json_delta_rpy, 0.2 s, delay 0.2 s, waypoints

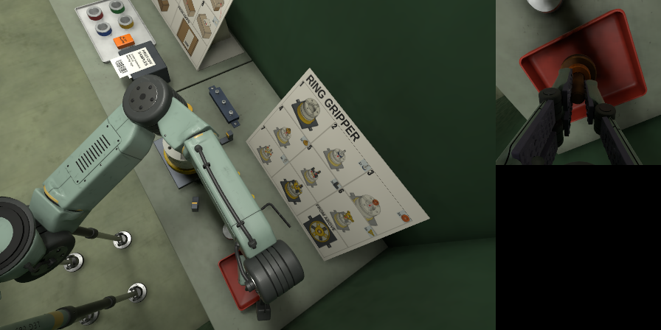R 609 -234 100, 0 0 -100, 92 -39 0, 12. Base. Camera 537 -190 760, 24 27 -93, 90 -42 11

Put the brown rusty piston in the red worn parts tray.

{"arm": {"position": {"x": 0.3, "y": 0.0, "z": -13.7}, "rotation": {"roll": 0.0, "pitch": -0.1, "yaw": 0.0}, "grip": 0.00}, "base": {"forward": 0.2, "left": -0.1, "turn_left": -0.1}}
